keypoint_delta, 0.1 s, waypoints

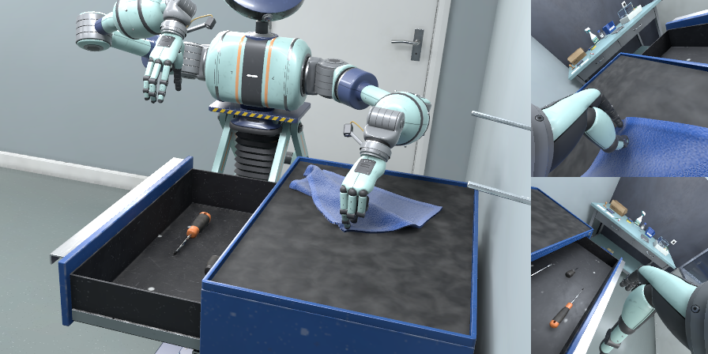R -212 437 1592, 0 100 0, -29 0 -96, 96, tips 15 -12 123, 21 106 124, 4 106 125, -13 107 122. L 212 602 1264, 0 100 -1, 49 1 87, 8, tips 15 -30 124, 16 -62 125, 7 -43 74, -10 -40 66. Camera 779, 2 38 93, 100 -6 0

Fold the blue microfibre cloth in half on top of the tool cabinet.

R501500499 L504503504497500495505500509t500495500i500507500m500500499r500500499
